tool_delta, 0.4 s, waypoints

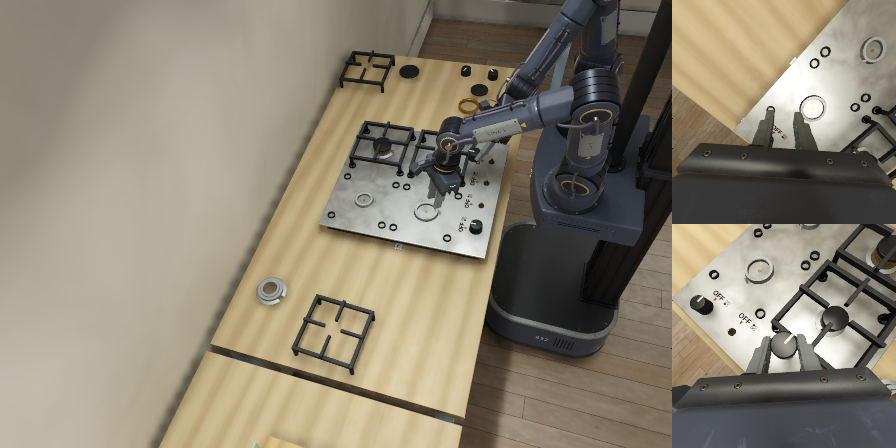R 272 1225 1147, -54 80 -27, -44 0 90, 34. L 127 1159 929, -17 98 -6, -33 0 94, 26. Base. Camera 2180, -9 80 60, 99 12 0

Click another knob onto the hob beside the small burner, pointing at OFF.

R468446520502500497486 L500500500
